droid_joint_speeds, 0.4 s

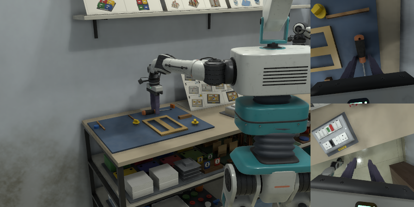R joints 100 57 -80 100 -81 107 45, 450 -300 236, 0 0 -100, 0 -100 0, 46. L joints 91 41 -120 38 -66 73 109, 581 478 24, 0 0 -100, 91 42 -1, 44. Torso joints 393. Base. Camera -1156 515 634, 95 -2 -31, -3 -100 -4

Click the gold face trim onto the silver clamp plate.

[0.00, 0.00, 0.00, 0.00, 0.00, 0.00, 0.00, 0.64, 0.06, 0.03, -0.01, 0.06, -0.02, 0.03, 0.03, 0.65, 0.000, 0.000, 0.000, 0.000]
